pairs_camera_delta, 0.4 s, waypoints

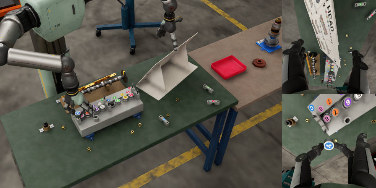R -323 94 1640, 2 70 72, 100 -2 -1, 24, tips 0 -22 145, 23 84 143, 0 19 146, -23 83 142. L 154 -301 1852, 1 70 71, 53 60 -60, 126, tips 0 76 145, 23 -74 147, 0 -74 147, -23 -74 147. Base. Camera 1438, 0 -70 -72

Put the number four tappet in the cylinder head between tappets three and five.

R: position x=+62 y=-54 z=+34 rotation rx=-0.2 ry=-32.6 rz=-33.8 grip=-15 thumb thumb_x=+0 thumb_y=+13 thumb_z=-5 index index_x=+0 index_y=+5 index_z=-3 middle middle_x=+0 middle_y=-18 middle_z=-8 ring ring_x=+0 ring_y=-6 ring_z=+3 | L: position x=+0 y=+0 z=+0 | base forward=+0 left=+0 turn_left=+0.0
